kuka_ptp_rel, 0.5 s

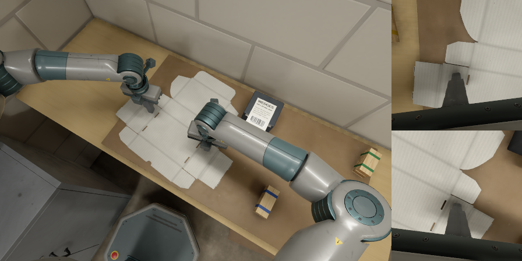R joints 88 32 -99 108 -95 80 -107, 565 -127 30, 0 0 -100, 6 -100 0, 0. L joints 88 30 -99 95 -94 80 -112, 632 143 30, 1 0 -100, 5 -100 0, 0. Torso joints 755. Base. Camera 354 -176 764, 33 15 -93, 37 -93 -1

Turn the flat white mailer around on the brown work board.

R: PTP_REL {A1 -0.02, A2 -1.24, A3 0.51, A4 -9.18, A5 2.00, A6 -0.21, A7 -7.78}
L: PTP_REL {A1 -0.21, A2 0.96, A3 -0.19, A4 8.86, A5 -1.72, A6 0.47, A7 8.04}
L: GRIP(0.5)
